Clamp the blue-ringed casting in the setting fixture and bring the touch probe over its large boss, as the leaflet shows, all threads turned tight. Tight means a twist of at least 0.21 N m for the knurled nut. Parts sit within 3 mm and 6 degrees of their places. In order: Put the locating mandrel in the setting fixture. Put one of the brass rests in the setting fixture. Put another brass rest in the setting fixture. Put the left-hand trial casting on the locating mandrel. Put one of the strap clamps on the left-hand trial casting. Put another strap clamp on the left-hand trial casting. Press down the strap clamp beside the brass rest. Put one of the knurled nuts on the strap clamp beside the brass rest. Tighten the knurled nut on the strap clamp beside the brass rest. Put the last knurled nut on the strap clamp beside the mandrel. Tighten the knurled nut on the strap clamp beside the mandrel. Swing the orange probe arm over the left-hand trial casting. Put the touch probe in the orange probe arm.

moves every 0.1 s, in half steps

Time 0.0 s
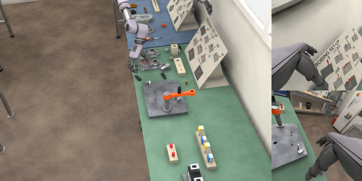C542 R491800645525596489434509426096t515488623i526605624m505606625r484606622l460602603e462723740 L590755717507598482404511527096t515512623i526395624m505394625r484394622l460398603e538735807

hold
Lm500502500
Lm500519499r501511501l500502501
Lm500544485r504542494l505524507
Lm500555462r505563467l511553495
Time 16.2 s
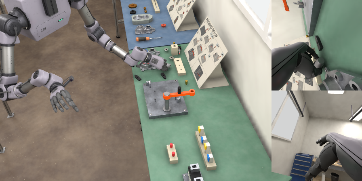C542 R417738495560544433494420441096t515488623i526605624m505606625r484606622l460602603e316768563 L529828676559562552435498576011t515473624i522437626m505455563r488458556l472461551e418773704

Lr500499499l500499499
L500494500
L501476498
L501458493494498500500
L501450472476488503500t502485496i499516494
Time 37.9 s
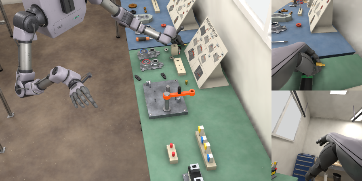C542 R439738499560544433493420441096t515488623i526605624m505606625r484606622l460602603e337768568 L566830745559581495522478405001t514466624i521442625m505456572r489460564l473462557e467758719

Lt503483494i499517493m500500497r500500497l500500498
Lm500500497l500500498
Lm500500497r500500497l500500498
Lt503483494m500500497r500500497l500500498
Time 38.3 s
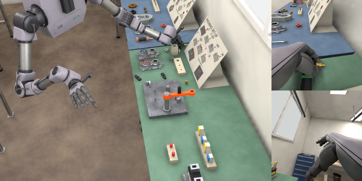C542 R439738499560544433493420441096t515488623i526605624m505606625r484606622l460602603e337768568 L566830745559581495522478405001t514465624i521442625m505456568r489460560l473462555e467758719

L498500499
L498480499m500500497r500499497l500499498
L497456500t504486496i499514495m500500497l500499498
L500434503t504487496i499512495r500499498l500499498
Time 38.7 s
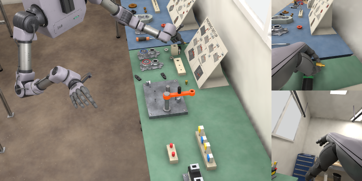C542 R438738499560544433493420441096t515488623i526605624m505606625r484606622l460602603e337768568 L566824744559581495523478405001t513465624i521442625m505456565r488459557l473461553e465757723

L500426497500504503500t505485496i499514495m500499498r500499499l500499498
L494434473498520517500t505483495i499516494r500499499
L485454450498538533500t505482494m500499499r500499499l500499499
L483470437496548539500t504483494i499517493
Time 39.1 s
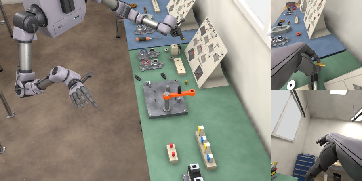C542 R438738499560544433493420441096t515488623i526605624m505606625r484606622l460602603e337768568 L563812737544589485508479402002t514465624i521442626m505455563r488457556l472460551e464751734

L481478433494554540500
L481480433493558539500
L481484433490558536500
L481484430490560533500
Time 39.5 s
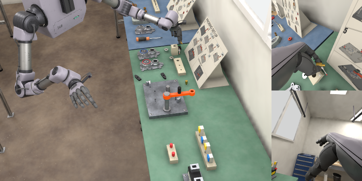C542 R438738499560544433493419441096t515488623i526605624m505606625r484606622l460602603e337768568 L558809722509595469475472407002t514465624i521442626m505455563r488457556l472460551e467747737

L481486430489562531500
L480488432486562528500
L480488432486562525500
L481488433484562521500
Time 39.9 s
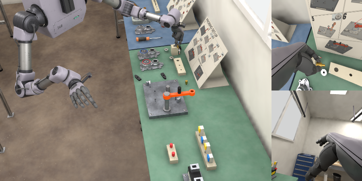C542 R438738499560544433493420441096t515488623i526605624m505606625r484606622l460602603e337768568 L552806707474590465443456431002t514465624i521442626m505455563r488457556l472460551e470747734

L481490430484564518500t505486495i499514494
L481490433483564514500t505487496i499513495
L478492433481562513500t504489496i499511496
L478492433481562510500t503490497i499509497
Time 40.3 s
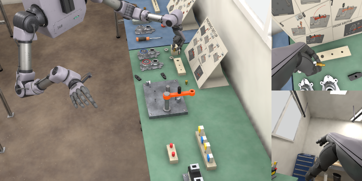C542 R438738499560544433493419441096t515488623i526605624m505606625r484606622l460602603e337768568 L546804692449582472424443470002t515466624i521442625m505455563r488457556l472460551e473749728

L480492432479564506500t502491497i499507497
L478494433479562503500
L477494432477562502500
L477494432474562499500t502492498r500500501
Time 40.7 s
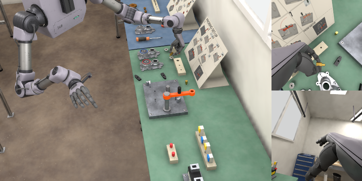C542 R438738499559544433493419441096t515488623i526605624m505606625r484606622l460602603e337768568 L541802678438577486422440518003t515466624i522441625m505455563r488457556l472460551e475752720

L477496435474562496500
L476496437474560493500t503491497i499509497
L474496435472558489500t502492498i499508498
L474496435471558488500
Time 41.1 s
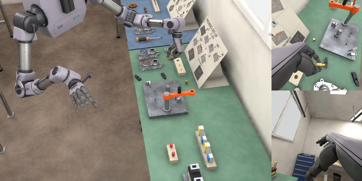C542 R438738499560544433493419441096t515488623i526605624m505606625r484606622l460602603e337768568 L535802664440580499437453562003t515466624i522441626m505455563r488457556l472460551e475755713

L474496438471558488500t502491498i499509497
L474496438469556484500t502492498
L473498437469554481500t502491497
L472500438467554480500t502489496i499510496
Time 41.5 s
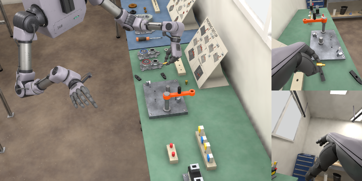C542 R438738499560544433493420441096t515488623i526605624m505606625r484606622l460602603e337768568 L530801651451587504465477591003t515466624i521441625m505455563r488457556l472460551e474757706

L473498440466554478500t503487496i499512496
L473498440463552476500t503485495i499513495r500500499
L472500441463550473500t503484495i499515494
L473502442463548473500t503482494i499517493
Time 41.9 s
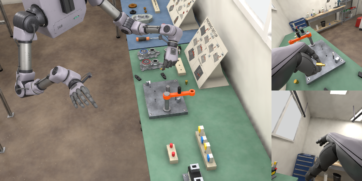C542 R438738499560544433493419441096t515488623i526605624m505606625r484606622l460602603e337768568 L525801637469595495502506600002t515465624i521442625m505455563r488457556l472460551e471760701

L473502445464546471500
L473504442461544469500
L472506444459542467500t504483494
L472506447458540466500
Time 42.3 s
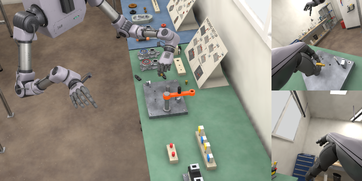C542 R438738499560544433493419441096t515488623i526605624m505606625r484606622l460602603e337768568 L519802624487596473538529588002t514465624i521442625m505455563r488457556l472460551e468763696

L474506448458538466500
L474506448458536466500
L475508446458534463500
L475510446455532461500
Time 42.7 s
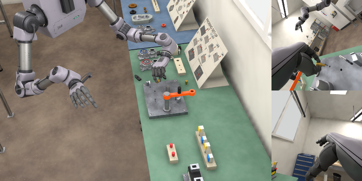C542 R438738499560544433493419441096t515488623i526605624m505606625r484606622l460602603e337768568 L514804612501584446568539562002t514465624i521442625m505455563r488457556l472460551e465765692

L475510446453532462500
L476516448455528461500
L480524453459524465500
L485544471474516478500t504486495i499514494
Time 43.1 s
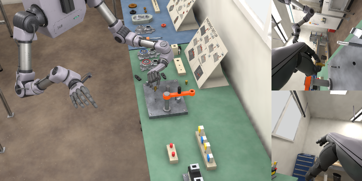C542 R438738499559544433493419441096t515488623i526605624m505606625r484606622l460602603e337768568 L510807600507562422587534535002t514465624i521442625m505455563r488457556l472460551e462767686

L495558488488506490500t504491498i499509497
L498554496t504492498
L500540500t503489497i499510497
L500520500t502487496i499512496
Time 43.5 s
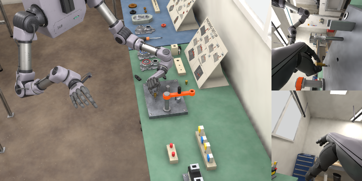C542 R438738499560544433493419441096t515488623i526605624m505606625r484606622l460602603e337768568 L509818599508559420589533533003t516466625i521442626m505455563r488457556l472460551e464765681

Lt502489496i499510496
Lt502491497i499508497
Lr500500501
L502502501
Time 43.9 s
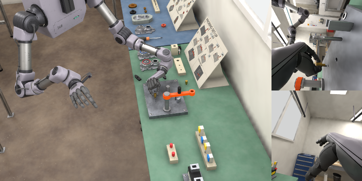C542 R438738499560544433493420441096t515488623i526605624m505606625r484606622l460602603e337768568 L509818599508559420589533533003t515466624i521442625m505455563r488457556l472460551e464765680

L502504501498502499500t502491498
L500506500
L500508500500500497500
L500508500
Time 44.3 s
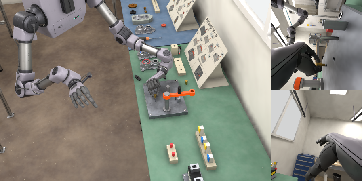C542 R438738499560544433493419441096t515488623i526605624m505606625r484606622l460602603e337768568 L509819599508559420589531532003t515466625i521442625m505455563r488457556l472460551e464765680

L500506500
L501504498
L500504500
L499506502
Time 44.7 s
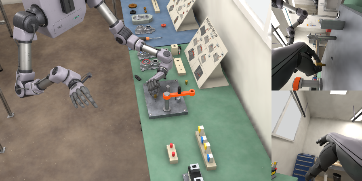C542 R438738499560544433493419441096t515488623i526605624m505606625r484606622l460602603e337768568 L509820599509559420589531532003t515466625i521442625m505455563r488457556l472460551e465765679

L502506501
L500504500
L500506500
L499508502
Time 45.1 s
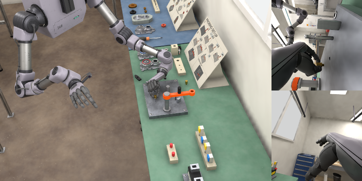C542 R438738499560544433493420441096t515488623i526605624m505606625r484606622l460602603e337768568 L509822599509559420589531532003t515466625i521442625m505455563r488457556l472460551e465764679

L500508500
L500508500
L500510500
L500508500
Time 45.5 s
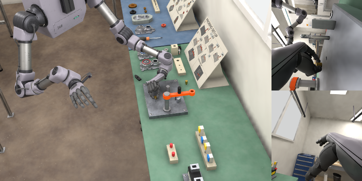C542 R438738499560544433493419441096t515488623i526605624m505606625r484606622l460602603e337768568 L509823599509559419589531532003t515466625i521442626m505455563r488457556l472460551e466764677

hold
Lt502491497m500500501
L500500500t502489496i499510496
Lm500500499
Lm500500499r500500499
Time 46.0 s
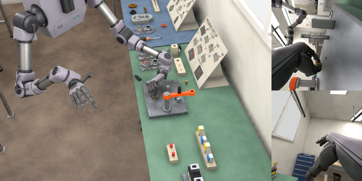C542 R438738499560544433493420441096t515488623i526605624m505606625r484606622l460602603e337768568 L509824599509559420589531532002t514465624i521441625m505455563r488457556l472460551e466763677

Lt503490497
hold
hold
L499500502t501495499i499505499
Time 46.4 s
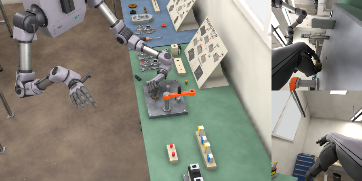C542 R438738499560544433493420441096t515488623i526605624m505606625r484606622l460602603e337768568 L509824599509559420589531532002t514465624i521441625m505455563r488457556l472460551e466763677

Lt499500500i500501500
Li500499500
Lt500501500
Li500499500
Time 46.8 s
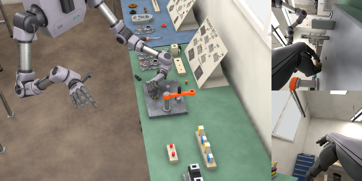C542 R438738499560544433493420441096t515488623i526605624m505606625r484606622l460602603e337768568 L509824599509559420589531532004t513467624i522440626m505455563r488457556l472460551e466764677

Lt501501500i500499500
Lt501505500i501495500m500500501r500500501
Lt501509500i500493500m500501505r500501505l500501504
Lt502510500m500502507r500503506
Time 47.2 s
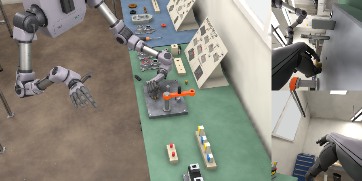C542 R438738499560544433493419441096t515488623i526605624m505606625r484606622l460602603e337768568 L509823599509559420589531532009t514470624i522436626m505455564r488458557l472460552e466764677

Lt502509500m500502508r500503507l500501505
Lt502508500m500500506r500501505l500501505
Lt503507501m500499504r500500504
L500496506l500501503
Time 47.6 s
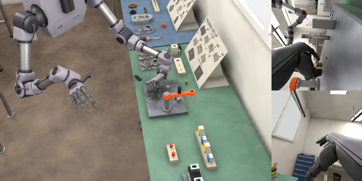C542 R438738499560544433493419441096t515488623i526605624m505606625r484606622l460602603e337768568 L509823599509559419589531532015t514475623i522433626m505457573r489460564l473462558e466764677

L499484513m500500502
L498470517m500500501r500500501
L497460519t499498500
L497462519t499496500
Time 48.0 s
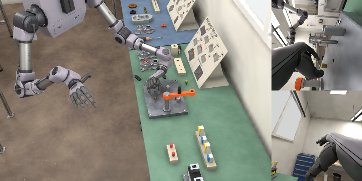C542 R438738499560544433493420441096t515488623i526605624m505606625r484606622l460602603e337768568 L509817602509559420589531533020t516480624i522432626m505456574r489460566l473463559e463766684

L498472514t499495500
L498484509t499497500
hold
hold
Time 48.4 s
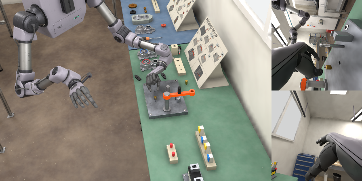C542 R438738499560544433493420441096t515488623i526605624m505606625r484606622l460602603e337768568 L509813605509559420589531533016t515475624i522432626m505456574r489460566l473463559e462767688

hold
hold
L508496507511492509500
L514494515523482520500
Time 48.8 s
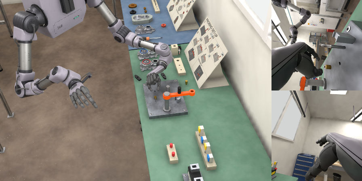C542 R438738499560544433493420441096t515488623i526605624m505606625r484606622l460602603e337768568 L510813606509564424586534538016t515475624i522432626m505456574r489460566l473463559e462767688

L522494524530474529500
L525492527536468534500
L528492529538464536500
L526492531537460537500
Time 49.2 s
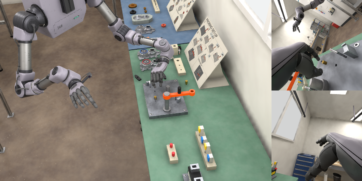C542 R438738499560544433493420441096t515488623i526605624m505606625r484606622l460602603e337768568 L515812613506584446564539567016t515475624i522432626m505456574r489460566l473463559e462767692

L526494531534458537500
L528494529533456539500
L529496528529454536500
L530498529528452535500
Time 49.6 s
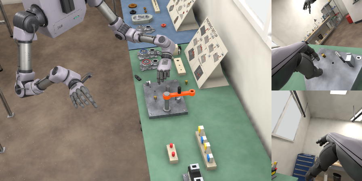C542 R439738499560544433493420441096t515488623i526605624m505606625r484606622l460602603e337768568 L521812620495594467526533591016t515475624i522432626m505456574r489460566l473463559e462767695

L529500531525450535500
L530500529524448534500
L533500526522448532500
L534502525519444533500
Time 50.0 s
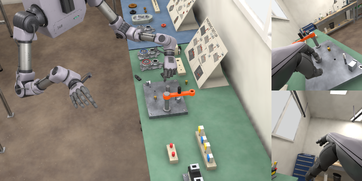C542 R438738499560544433493420441096t515488623i526605624m505606625r484606622l460602603e337768568 L527812626481596479482517597016t515475624i522432626m505456574r489460566l473463559e463766697

L537504524515442532500
L537506524512442529500
L538506523509442526500
L541506523507442525500
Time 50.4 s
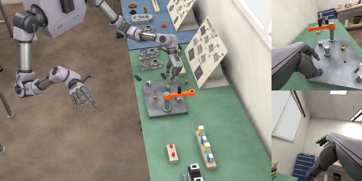C542 R438738499560544433493420441096t515488623i526605624m505606625r484606622l460602603e337768568 L535813632469592476440501580016t515475624i522432626m505456574r489460566l473463559e464765699

L543508524505440525500
L546510524502438523500
L547510522499438520500
L550512522494436519500
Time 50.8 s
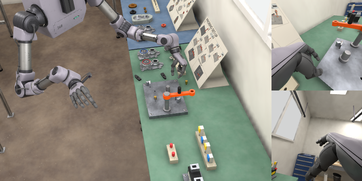C542 R438738499560544433493420441096t515488623i526605624m505606625r484606622l460602603e337768568 L546814636468586461411488545016t515475624i522432626m505456574r489460566l473463559e465765699

L551512523491438516500
L551514523490438515500
L550514522485440514500
L547514519482444511500
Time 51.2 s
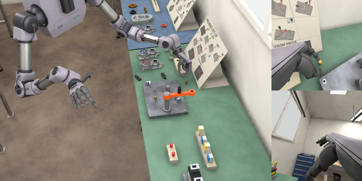C542 R438738499560544433493419441096t515488623i526605624m505606625r484606622l460602603e337768568 L557817641481578441402478503015t515475624i522432626m505456574r489460566l473463559e465764699

L538512517486456507500
L523508510492472503500
L510504504496486502500
hold
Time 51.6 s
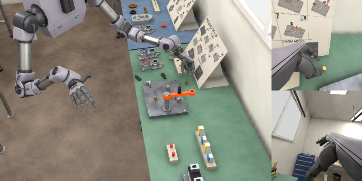C542 R438738499560544433493419441096t515488623i526605624m505606625r484606622l460602603e337768568 L562818642490574434404475487015t515475624i522432626m505456574r489460566l473463559e466764697

L500500500
L500500500
L500502497
L498516490
L494528482500498500500
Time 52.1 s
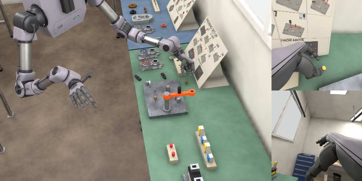C542 R439738499560544433493420441096t515488623i526605624m505606625r484606622l460602603e337768568 L562821641490574434404475487015t515475624i522432626m505456574r489460566l473463559e466765696

L494534476
L494532473
L497524479
L497518485502500501500
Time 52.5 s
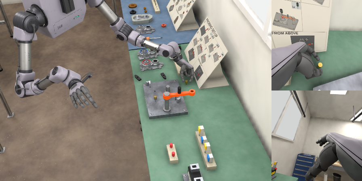C542 R438738499560544433493419441096t515488623i526605624m505606625r484606622l460602603e337768568 L561827636490574434404475486015t515475624i522432626m505456574r489460566l473463559e466765690

hold
L500502497
hold
hold
Lt500499500i500502500
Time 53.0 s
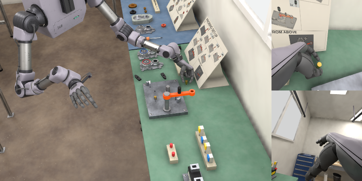C542 R438738499560544433493420441096t515488623i526605624m505606625r484606622l460602603e337768568 L561827636490574434404475486015t515475624i522432626m505456574r489460566l473463559e466765688

Lt500495500i499506500
hold
Lt500495500i499506500
Lt500496500i499506500
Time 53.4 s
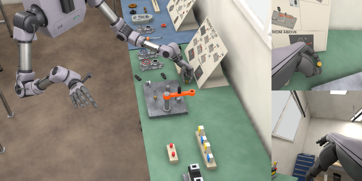C542 R438738499560544433493420441096t515488623i526605624m505606625r484606622l460602603e337768568 L561827636490574434404475486007t515470624i522439626m505456574r489460566l473463559e466765688

Lt500496500i499506500
Lt500496500i499506500
Lt501496499i500505498
Lt501489496i499511495m500500497r500500497l500500498
